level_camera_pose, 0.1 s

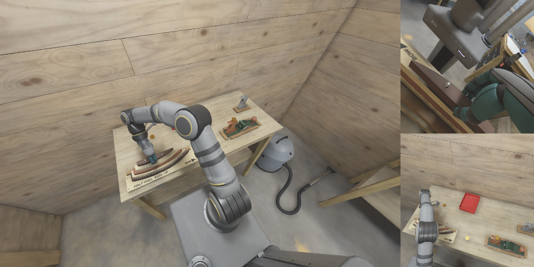R -221 568 316, 1 100 1, 46 0 -89, 20, tips 12 21 104, 17 54 105, 4 55 105. Base. Camera 1554, 0 77 63, 100 0 0
R445642329501600501546500411020t500500500i500500500m500500500 B500500500

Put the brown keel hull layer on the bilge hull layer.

R445644329501600501546501411006t501518494i500489497m500492497
